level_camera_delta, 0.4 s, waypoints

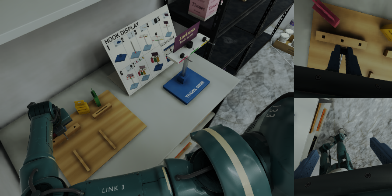R 596 386 516, -1 100 -4, 100 1 -9, 110. L -360 672 326, -17 97 18, 72 0 69, 13. Base. Camera 756, -2 81 58, 100 2 0

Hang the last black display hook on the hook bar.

R500500500 L572482460499500500487 B500500500
